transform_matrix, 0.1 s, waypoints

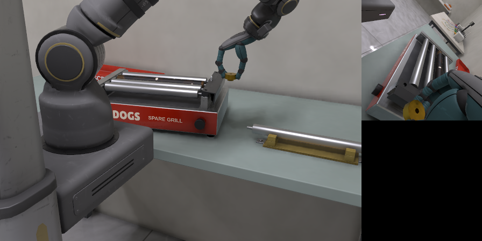R 435 -176 169, 0 0 -100, 5 100 0, 22, tips 13 19 104, 18 55 106, 3 53 105. Base. Camera -446 -456 398, 84 40 -36, 43 -90 1
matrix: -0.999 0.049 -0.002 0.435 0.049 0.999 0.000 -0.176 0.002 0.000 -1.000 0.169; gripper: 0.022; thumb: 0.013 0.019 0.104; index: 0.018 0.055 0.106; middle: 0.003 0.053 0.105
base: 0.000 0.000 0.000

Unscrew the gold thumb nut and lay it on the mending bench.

matrix: -0.998 0.070 0.001 0.407 0.070 0.998 0.004 -0.203 -0.001 0.004 -1.000 0.160; gripper: 0.007; thumb: 0.014 0.032 0.101; index: 0.017 0.044 0.102; middle: 0.004 0.050 0.103
